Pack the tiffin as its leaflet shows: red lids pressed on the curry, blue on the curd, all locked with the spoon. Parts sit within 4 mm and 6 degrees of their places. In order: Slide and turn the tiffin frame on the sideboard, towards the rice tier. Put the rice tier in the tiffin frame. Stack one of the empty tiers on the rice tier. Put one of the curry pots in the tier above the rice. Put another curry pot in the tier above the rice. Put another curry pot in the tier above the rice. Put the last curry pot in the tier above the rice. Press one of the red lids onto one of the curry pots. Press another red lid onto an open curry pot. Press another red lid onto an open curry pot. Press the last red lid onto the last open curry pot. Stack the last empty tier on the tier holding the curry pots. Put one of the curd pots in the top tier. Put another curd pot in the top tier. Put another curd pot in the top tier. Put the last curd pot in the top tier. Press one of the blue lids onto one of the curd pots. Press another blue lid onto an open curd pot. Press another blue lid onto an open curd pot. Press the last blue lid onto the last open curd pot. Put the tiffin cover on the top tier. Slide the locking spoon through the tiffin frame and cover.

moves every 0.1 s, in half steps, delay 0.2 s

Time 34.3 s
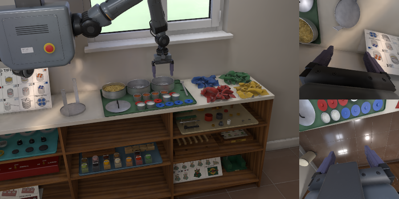C528 R514682671500600500598500520094e502550629 L347679731500600500402500480094e319654651

hold
B497500500
B491499500
B481498500
B471497500
B463496500
B455496500
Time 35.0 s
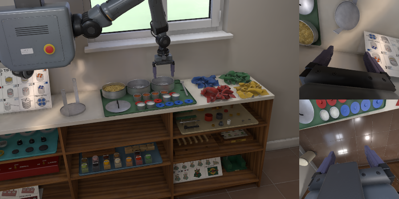C528 R515682666500600500598500520094e503551625 L349679725500600500402500480094e320654647

B448495500
B443495500
B439494500
B436494500
B434494500
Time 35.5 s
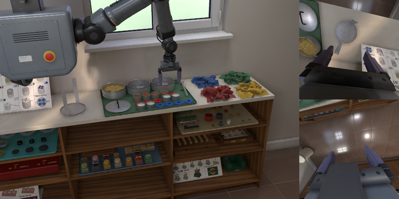C528 R524682639500600500598500520094e511551600 L357679698500600500402500480094e328654622

B433494500
B434493500
B436493500
B440494500
B445495500
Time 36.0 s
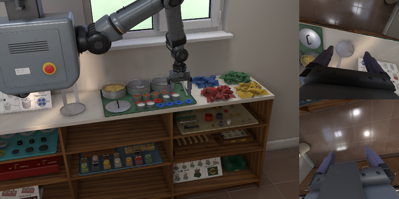C528 R535682603500600500598500520094e521551564 L368680663500600500402500480094e338654586

B451496499
B457496499
B465497500
B474497501
B484498500
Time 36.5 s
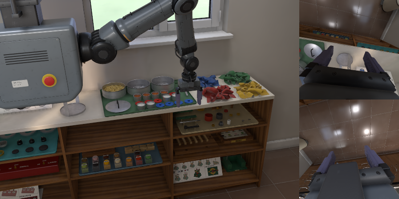C528 R543682576500600500598500520094e530550536 L376680636500600500402500480094e347654558

B493499500
hold
hold
hold
hold
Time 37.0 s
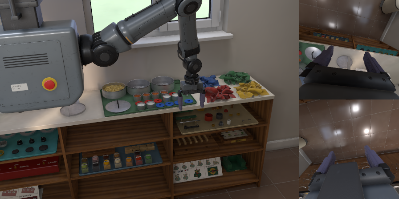C528 R545682571500600500598500520094e533550528 L378679630500600500402500480094e350654550

hold
L497500500
L493504501501500502500
L483510501501500504500
L473514502499498506500
L463516502501498507500
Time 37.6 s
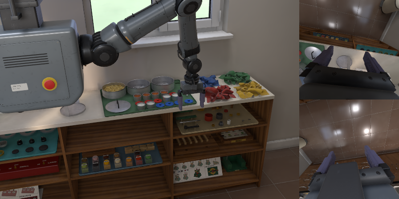C528 R545682571500600500598500520094e533550528 L377680631499600500402500480094e349655550

L452522501502498509500
L442526501502498512500
L432528502503498513500
L422530499504498515500
L412534494503500516500e455516477
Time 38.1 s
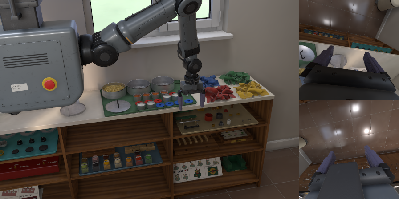C528 R545682571500600500598500520094e533551528 L366685631491600501403492478094e342657549

L404536493502500519500e451514475
L397534491502500522500e444512476
L389532488502500522500
L381530481501500523500
L374530476500502526500
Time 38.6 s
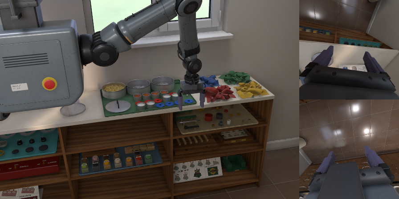C528 R545682571500600500598500520094e533550528 L341694630475597504406476477094e328660543

L371526472500504526500
L367520467500504526500e428498456
L363516462499506527500
L362510458496506527500
L361504451496508527500
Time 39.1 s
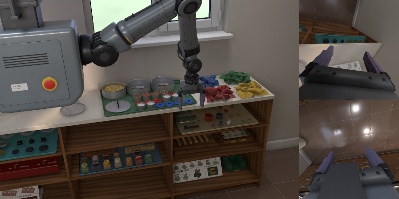C528 R545682571500600500598500520094e533550528 L305702623453588505413455479094e308661533

L360496446494510528500
L361490441492510528500
L367482439490512526500e429460445
L371476435489512525500
L373476434489512522500
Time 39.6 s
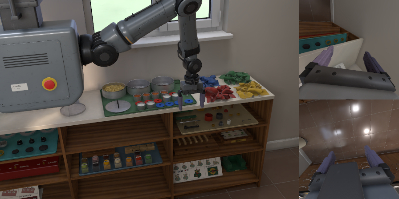C528 R545682571500600500598500520094e533550528 L266702609432573506427433489094e285653518

L381484437493514516500e436432444
L391498442498516507500e440424449
L400512445502514496500e447422451
L410524437503514487500e455420452
L419526432499514483500e461418452
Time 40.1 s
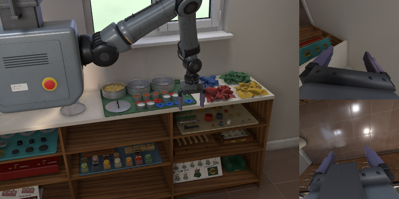C528 R545682571500600500598500520094e533550528 L233698592421561512439421503094e266636502

L427522430495514478500e470422460
L439514429494514474500e474416465
L446506425492514475500e479418468
L452498423490512475500e484420474
L459492422488512473500
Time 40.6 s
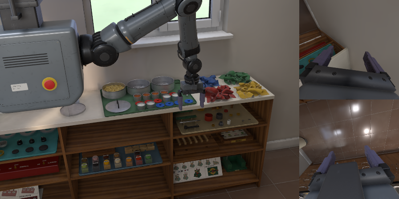C528 R545682571500600500598500520094e533551528 L211704573435573520428432513094e256614490

L465484420487516475500
L476486414478528477500
L486490411471542480500
L497494417470554483500
L503498428472558484500
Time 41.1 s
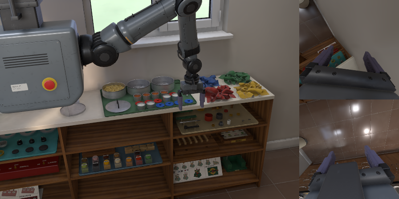C528 R545682571500600500598500520094e533551528 L200701551457589518418454535094e253592485

L503500438474558488500
L506498444478554489500
L507496448481552490500
L498490447482550491500
L486480452487548487500
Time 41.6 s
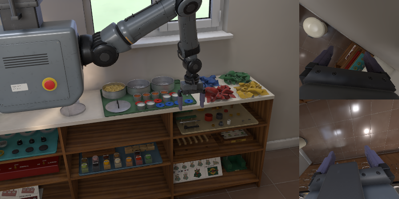C528 R545682571500600500598500520094e533551528 L201700532477597511445478581094e254580484

L476472452489548483500
L468464454489546480500
L460456458489542478500
L449454459491540479500
L437452464492536484500
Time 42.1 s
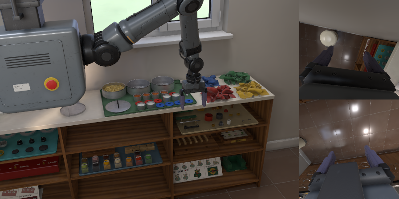C528 R547681571501600500598499520094e533551528 L209702520485599505482492598094e255573485

L426452467491532486500
L422450471493528488500
L416450476492522491500
L412450481491518492500
L478486502500498503500
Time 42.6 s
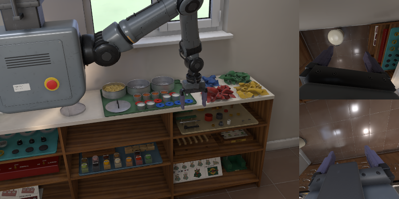C528 R547681571501600500598499520094e533551528 L214700512496600504509497600094e256568485

hold
hold
hold
L503504500500500482500
hold
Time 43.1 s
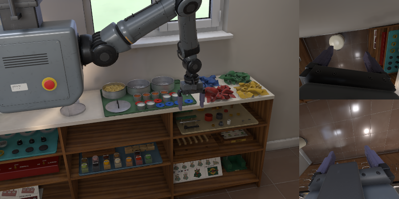C528 R545682571500600500598500520094e532550528 L211697512488599503512498599094e256566485

L508500501499502480500
L514494501497504477500
L524486504497504474500
L526482507496506473500
L524484507495506478500
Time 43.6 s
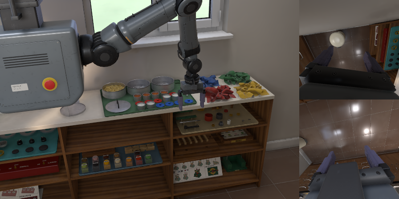C528 R545682571500600500598500520094e533551528 L213697511493600502513499599094e257566485

L515488506499504486500
L510496502
L503498500499500496500
hold
hold
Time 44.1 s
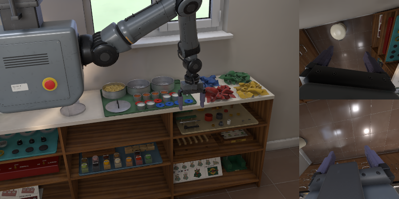C528 R545682571500600500598500520094e533551528 L218693512507600500517499599094e257565487

hold
B502497500
B505493500
B508489500
B511485501
B514481501
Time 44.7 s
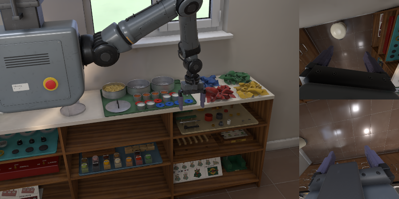C528 R546682572500600500598500520094e534551529 L219693513508600500517499599094e258565488

B517477501
B520474500
B522470500
B525467501
B527463501
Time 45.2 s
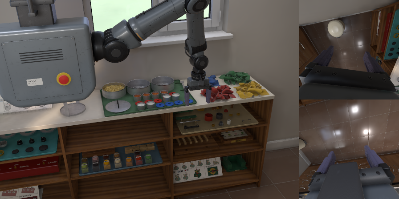C528 R555682582500600500598500520094e543551540 L228693523508600500516499599094e267565498

B530460501
B532458501
B534455501
B535452501
B537450501
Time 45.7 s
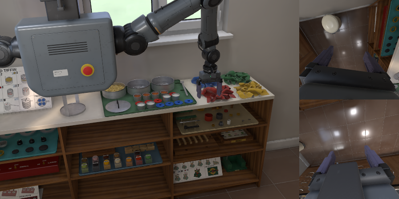C528 R572682603500600500598500521094e560551560 L246693543508600500516499599094e284565517

B539448501
B541447502
B542445502
B542444501
B542442501
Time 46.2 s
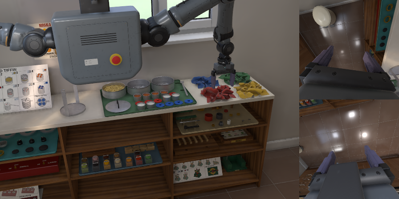C528 R595682630500600500598500521094e583551587 L269693568508600500516499599094e308565543

B543442501
B544442502
B544442502
B544442501
B543442501
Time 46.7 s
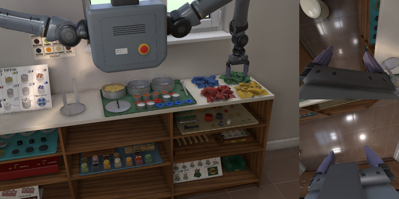C528 R621682661500600500598500522094e609551618 L295693598508600500515499599094e334565572

B542443501
B542444501
B541446501
B540447502
B538449502
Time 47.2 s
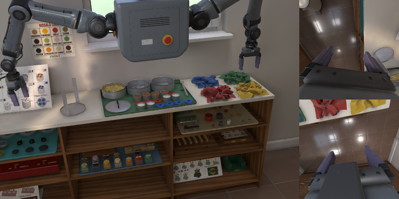C528 R647682692500600500598500522094e635551649 L321693627508600500515499599094e360565602

B537451501
B535454501
B533456501
B531459501
B528462501
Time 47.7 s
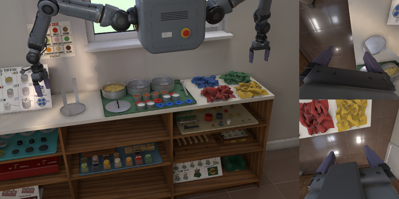C528 R669682720500600500597500523094e658551677 L344693653508600500514499599094e383565628

L499500498 B526465501
B524468501
B521472500
B518475500
B515479501
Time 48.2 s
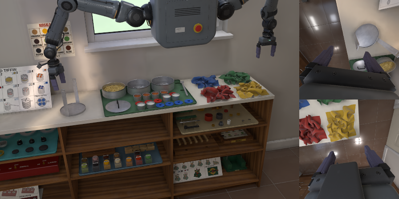C528 R685682740500600500597500523094e674551697 L360693672508600500514499599094e400565647

B513483501
B510487500
B506492500
B503496500
hold
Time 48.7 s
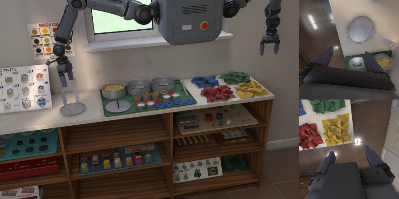C528 R694682751500600500597500523094e683551708 L369693682508600500514499599094e408565658

hold
hold
L492504496500500503460
L480508491501502504460
L465514485501502507460
